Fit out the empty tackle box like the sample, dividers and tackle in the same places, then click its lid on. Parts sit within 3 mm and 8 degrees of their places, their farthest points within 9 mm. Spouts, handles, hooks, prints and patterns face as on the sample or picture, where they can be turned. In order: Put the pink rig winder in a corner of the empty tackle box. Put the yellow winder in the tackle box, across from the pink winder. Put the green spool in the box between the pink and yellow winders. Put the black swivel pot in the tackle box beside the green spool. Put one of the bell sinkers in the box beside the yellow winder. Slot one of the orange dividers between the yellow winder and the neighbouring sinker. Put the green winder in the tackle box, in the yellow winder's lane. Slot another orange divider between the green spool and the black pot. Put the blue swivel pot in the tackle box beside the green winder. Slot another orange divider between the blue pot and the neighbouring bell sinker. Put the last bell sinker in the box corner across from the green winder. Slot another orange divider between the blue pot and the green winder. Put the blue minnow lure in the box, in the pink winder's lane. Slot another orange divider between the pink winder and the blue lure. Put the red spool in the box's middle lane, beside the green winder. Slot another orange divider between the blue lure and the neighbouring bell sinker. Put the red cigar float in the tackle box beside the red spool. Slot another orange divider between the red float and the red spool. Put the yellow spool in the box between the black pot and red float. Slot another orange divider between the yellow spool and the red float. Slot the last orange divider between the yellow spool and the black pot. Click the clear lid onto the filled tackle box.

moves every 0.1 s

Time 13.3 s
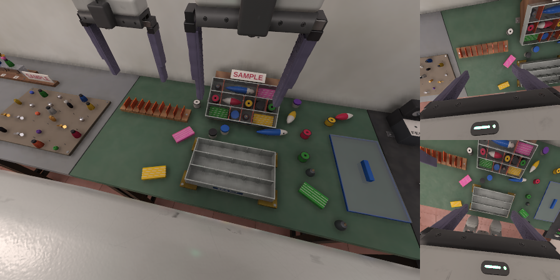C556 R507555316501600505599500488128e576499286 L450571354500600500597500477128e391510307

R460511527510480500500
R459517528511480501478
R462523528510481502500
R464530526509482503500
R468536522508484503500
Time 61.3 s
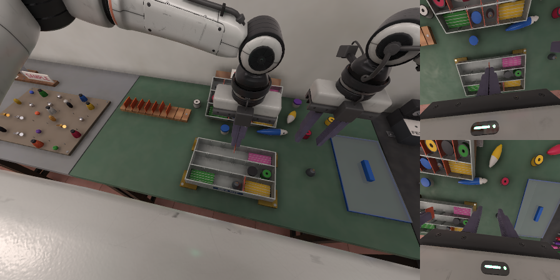C556 R565598320499600500597501477046e615519264 L517600317500600500597501477000e444515322

R507506503e500499500 L537501467
R502503501 L532502471
L522505480
R499501500 L513507489
L506507495
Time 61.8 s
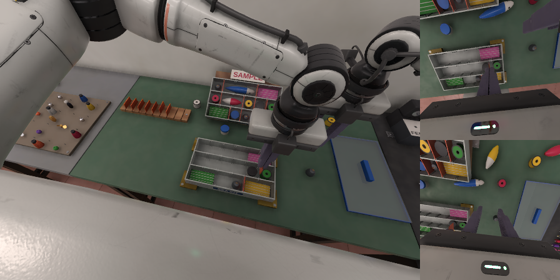C556 R567601320500600500597500477046e615519264 L531603303500600500597500478000e461516319

hold
L500502500
L500501501500501500500
hold
hold
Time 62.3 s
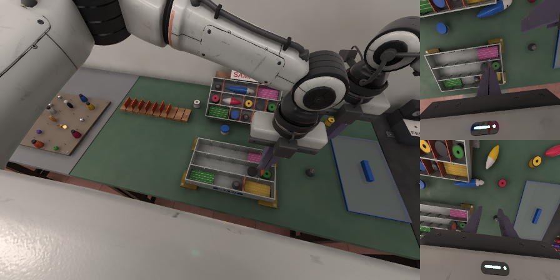C556 R567601320500600500597500477046e615519264 L532604303500600500597500477000e461517319

L499502500
L499505500
L500508500
L500510500
L500514500e502504500
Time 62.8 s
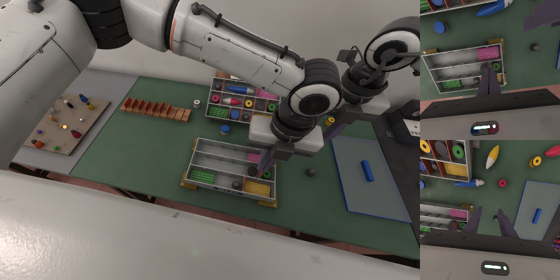C556 R567601320500600500597500477046e615519264 L532607303500600500597500477000e461519319

L500518500e503506500
L500520500
L500521500
L499515500
hold
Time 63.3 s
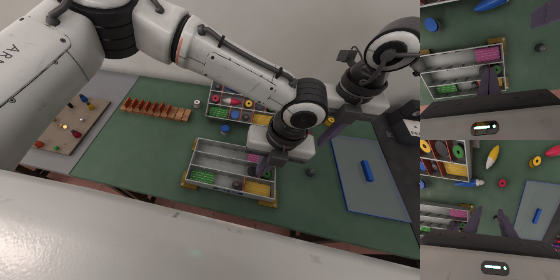C556 R567601320500600500597500477046e615519265 L532614303500600500597500477000e463522319

L499504500
L499500500
hold
L500499500500500500514
hold
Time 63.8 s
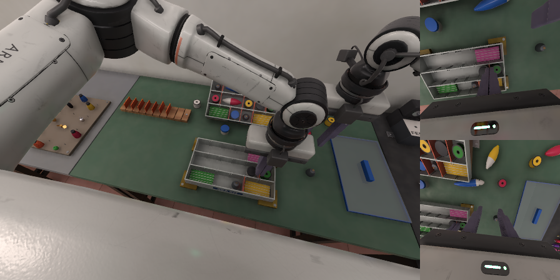C556 R567601320500600500597500477046e615519264 L532614303500600500597500477000e463522319

hold
hold
hold
hold
L500493501
R500500499 L499485502
